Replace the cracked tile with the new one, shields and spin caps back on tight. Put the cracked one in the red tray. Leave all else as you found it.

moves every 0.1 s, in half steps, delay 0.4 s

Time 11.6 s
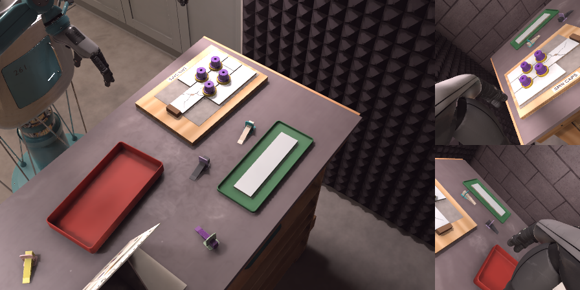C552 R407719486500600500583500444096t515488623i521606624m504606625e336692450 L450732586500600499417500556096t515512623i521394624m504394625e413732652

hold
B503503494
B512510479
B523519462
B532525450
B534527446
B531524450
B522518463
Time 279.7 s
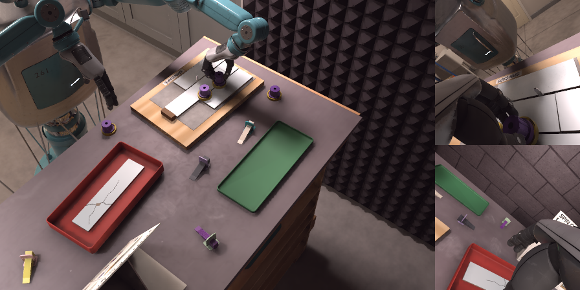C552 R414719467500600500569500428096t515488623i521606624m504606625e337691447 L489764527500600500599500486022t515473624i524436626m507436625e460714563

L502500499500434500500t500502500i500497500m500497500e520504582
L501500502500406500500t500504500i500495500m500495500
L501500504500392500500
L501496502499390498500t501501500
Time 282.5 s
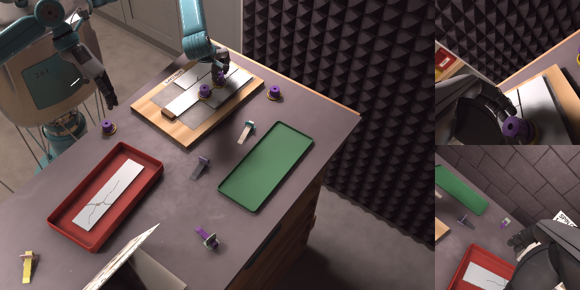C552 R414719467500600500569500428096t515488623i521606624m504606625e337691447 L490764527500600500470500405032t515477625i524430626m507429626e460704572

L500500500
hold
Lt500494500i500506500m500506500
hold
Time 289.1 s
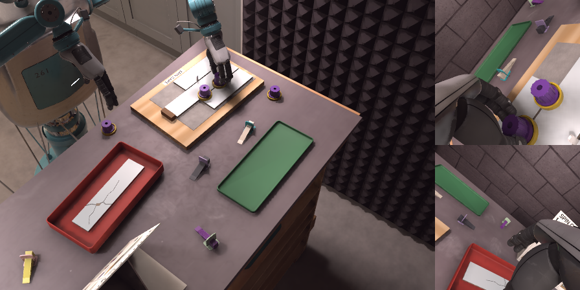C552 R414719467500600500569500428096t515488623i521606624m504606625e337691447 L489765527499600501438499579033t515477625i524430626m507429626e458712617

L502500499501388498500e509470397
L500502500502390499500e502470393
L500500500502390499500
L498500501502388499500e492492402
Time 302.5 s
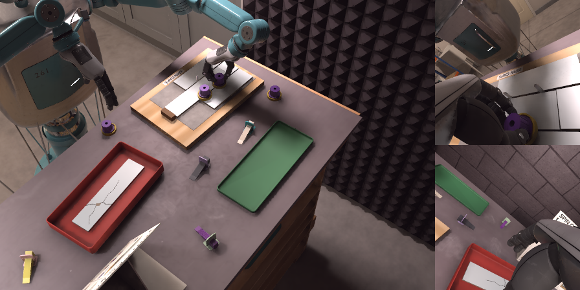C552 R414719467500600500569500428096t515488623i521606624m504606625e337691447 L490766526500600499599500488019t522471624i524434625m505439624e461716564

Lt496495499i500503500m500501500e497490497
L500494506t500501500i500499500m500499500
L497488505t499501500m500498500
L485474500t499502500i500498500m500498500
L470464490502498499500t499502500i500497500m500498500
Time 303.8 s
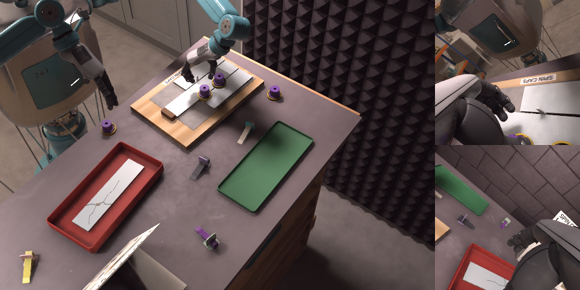C552 R414719467500600500569500428096t515488623i521606624m504606625e337692447 L473760519501600501600499509045t519483624i524421625m506424625e462708576

L391500449496428501500m500499500
L394500450496430501500
L404500455496438501500
L415502458498444501500e429386437
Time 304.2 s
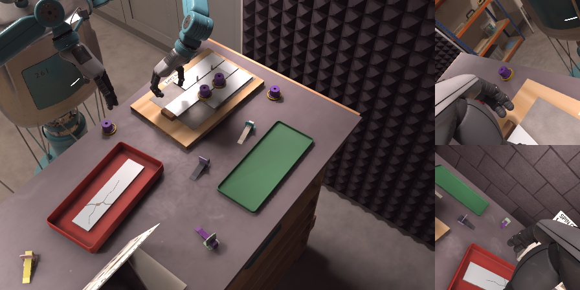C552 R414719467500600500569500428096t515488623i521606624m504606625e337692447 L446760507500600501578499563053t516487624i524419625m506419625e462703589

L425502464499450502500e394368423
L442502473499462502500e383384428
L461502482498474501500e389416443
L471502486498478499500e398440451
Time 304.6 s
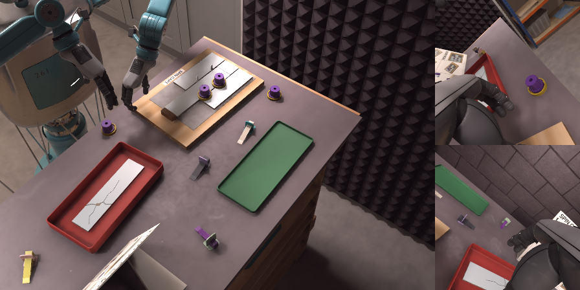C552 R414719467500600500569500428096t515488623i521606624m504606625e337692447 L427760498500600499545500589054t515488624i524419625m506419625e457691585

L471504488500480500500e429466465
L469502486500480500500e470490475
L470502484500478500500
L473516485498472501500e539534476
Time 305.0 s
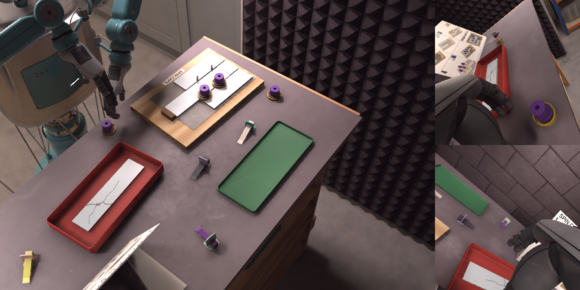C552 R414719467500600500569500428096t515488623i521606624m504606625e337691447 L413760491500600499515501599054t515488624i524419625m506419625e429665568

L476536488498466501500e562558463
L486532489498474501500e547550468
hold
hold
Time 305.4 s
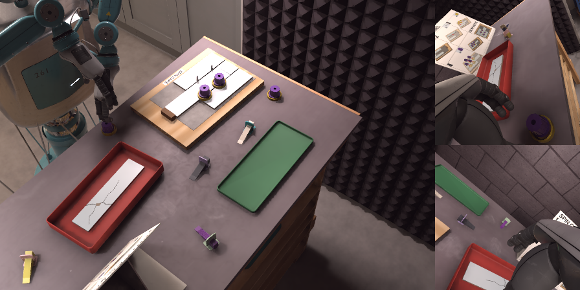C552 R414719467500600500569500428096t515488623i521606624m504606625e337691447 L408761489500600499502501600054t515488624i524419625m506419625e425664564

hold
L500518500e522524491
L501534498e539546482
L501544498e535548477
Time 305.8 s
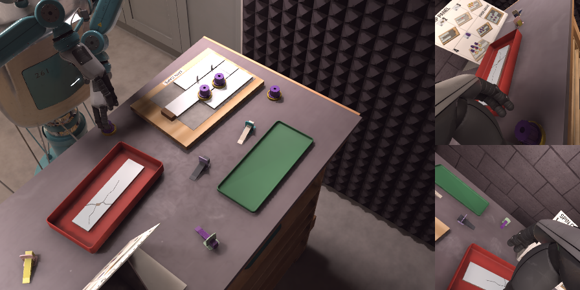C552 R414720467500600500569500428096t515488623i521606624m504606625e337692447 L404766487500600499486501599054t515488624i524419625m506419625e433672558

L501544498e522540477
L500538500e515534479
L500528500e511524486
L500516500e506514492
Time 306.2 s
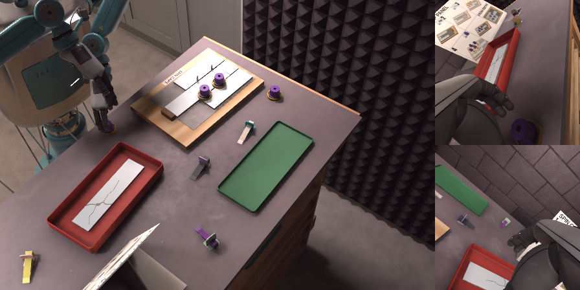C552 R414719467500600500569500428096t515488623i521606624m504606625e337691447 L404770487500600499486501599054t515488624i524419625m506419625e437677556

L500508500e503506497
Le501504498
hold
hold
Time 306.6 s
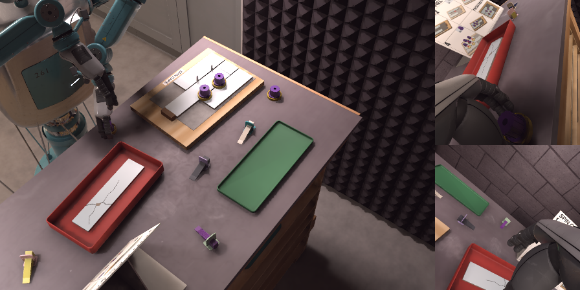C552 R414719467500600500569500428096t515488623i521606624m504606625e337691447 L404778486500600499486501599054t515488624i524419625m506419625e441684552

Lt500495500i500505500m500504500
hold
Lt500495500i500505500m500504500
Lt500495500i500505500m500504500
Li500505500m500504500
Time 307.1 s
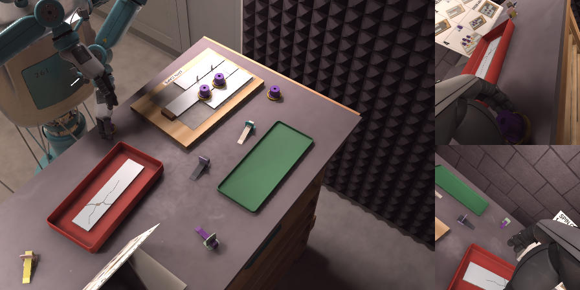C552 R414719467500600500569500428096t515488623i521606624m504606625e337691447 L404778486500600499486501599054t515488624i524419625m506419625e441685552

Lt500499500i500505500m500504500
Li500505500m500504501
Li500505500m500504501
L500504500498498501500t500499500i500505500m500504500
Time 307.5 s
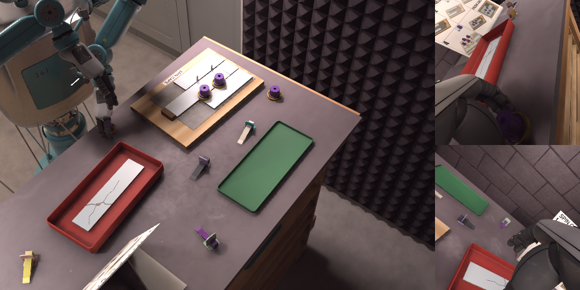C552 R414719467500600500569500428096t515488623i521606624m504606625e337691447 L404778487500600499486501599048t515487624i524425625m506423625e441685552

Li500499500m500505500
Lm500505500
Lt501497500i500502500m501500500
L501504502t501491499i499505499m500502498
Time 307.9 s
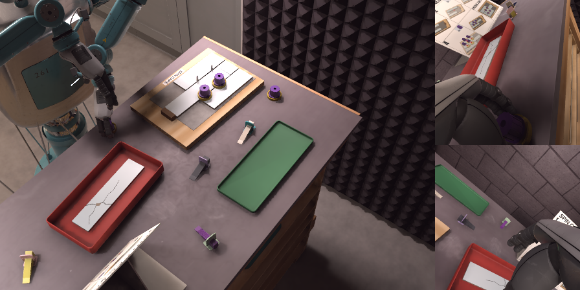C552 R414719467500600500569500428096t515488623i521606624m504606625e337691447 L404778486500600499486501599043t515488624i524431625m506428626e441685552

Lt501486499i499507499m500504498
Lt501484498i499507498m500506498
hold
L500492500t501484498i499508498m500506498
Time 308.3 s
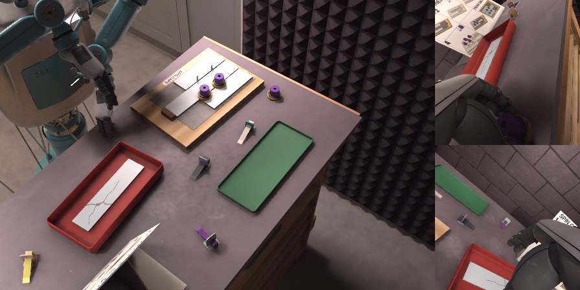C552 R414719467500600500569500428096t515488623i521606624m504606625e337691447 L404778486500600499485501599042t515488624i524432626m506431626e441685552

L500470500
L499444498499490498500e473452522
L501426498499472498500e469450524
L518428511500446500500e481462528
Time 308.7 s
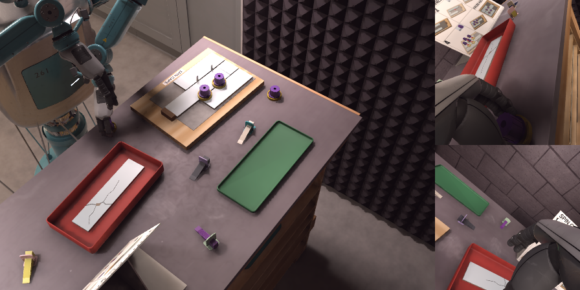C552 R414719467500600500569500428096t515488623i521606624m504606625e337691447 L404778487500600499485501599039t515486624i524433625m507432625e442685552

L552442535500418500500e501480531
L583464555500402500500
L598484563500396500500e517504522
L603496568500394500500
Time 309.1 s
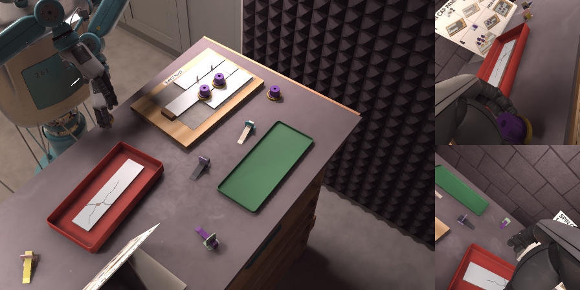C552 R414719467500600500569500428096t515488623i521606624m504606625e337691447 L406764487501600498464502593039t515486624i524433625m506432625e437676558

L608502568502394499500e521514515
L608502568501394498500e529524514
L606502569501394498500e529524514
L608502568502394499500e524518518
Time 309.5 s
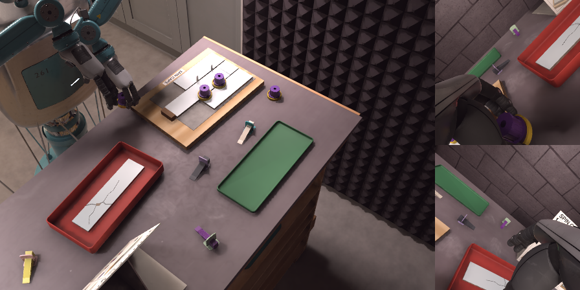C552 R414719467500600500569500428096t515488623i521606624m504606625e337691447 L422759498501600498415501553039t515486624i524433625m506432625e439675562

L608502570502394499500e522520517
L603502568502396499500e524524518
L598504563502404499500e523526514
L580512552501424498500
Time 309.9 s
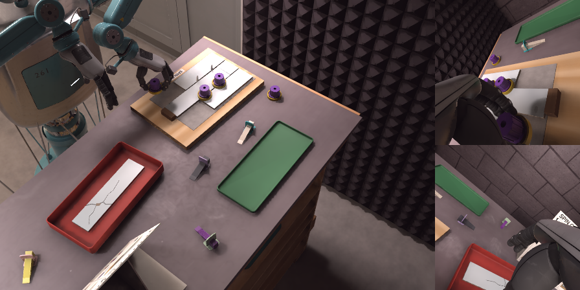C552 R414719467500600500569500428096t515488623i521606624m504606625e337691447 L445759513501600499402501478039t515486624i524433625m506432625e445679567

L554522536501450498500
L531520520501474498500
L513510509
hold
